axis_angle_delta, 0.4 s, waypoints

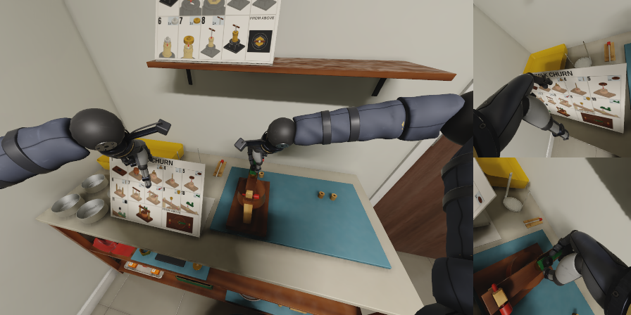R 554 -143 259, 1 0 -100, 99 16 1, 16, tips 15 25 124, 16 69 125, 6 43 74, -10 40 66, -21 39 59. L 521 200 316, 0 0 -100, -96 -26 0, 96, tips 15 13 123, 24 -106 124, 6 -106 125, -10 -40 66, -21 -39 59. Base. Camera 135 -13 648, 77 -12 -63, -15 -99 0

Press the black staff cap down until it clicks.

right position: -0.2 -0.1 2.2; rotation: 0.11 -0.99 0.01 5.3; gripper: 1.5; thumb: 0.0 0.0 0.0; index: 0.0 0.0 0.0; middle: 0.0 0.0 0.0; ring: 0.0 0.0 0.0; little: 0.0 0.0 0.1
left position: 0.0 0.0 0.0; thumb: 0.0 0.0 0.0; index: 0.0 0.1 0.0; middle: 0.0 0.0 0.0; ring: 0.0 0.0 0.0; little: 0.0 0.0 0.0
base: 0.0 0.0 0.0
